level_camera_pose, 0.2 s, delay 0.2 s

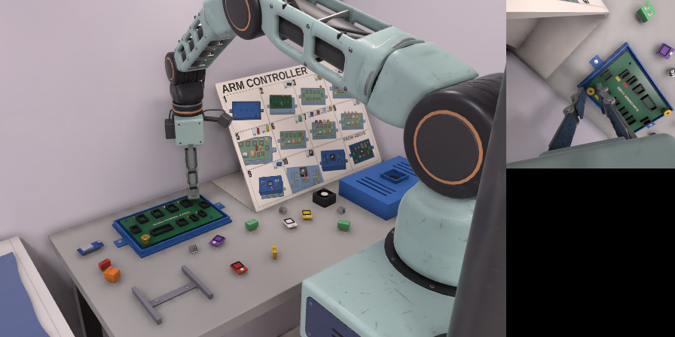R -145 554 1011, -1 100 0, 16 0 -99, 26. Base. Camera 598, -1 45 89, 100 1 0
R464638503499600500516500401026 B500500500

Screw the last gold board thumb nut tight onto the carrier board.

R464638503499600500524500403026
